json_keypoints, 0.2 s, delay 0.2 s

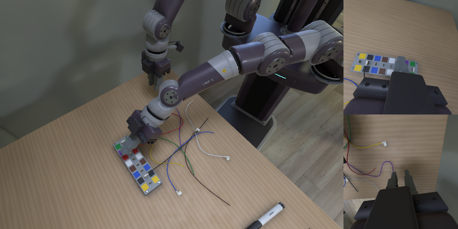R 490 -255 870, 14 -2 -99, -10 -100 0, 22. L 729 -144 856, 75 -15 -64, -19 -98 0, 0. Camera 811 126 1423, -40 -37 -84, -67 74 -1
{"right": {"points": [473.8, -252.7, 988.5, 492.2, -233.9, 869.5, 488.0, -275.7, 869.7]}, "left": {"points": [639.0, -126.0, 933.2, 727.5, -154.1, 856.5, 731.3, -134.5, 856.4]}}

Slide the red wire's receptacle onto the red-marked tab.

{"right": {"points": [472.0, -252.9, 988.8, 490.6, -234.1, 869.9, 486.4, -275.8, 870.1]}, "left": {"points": [633.6, -124.4, 926.7, 721.5, -152.0, 849.1, 725.4, -132.4, 849.1]}}
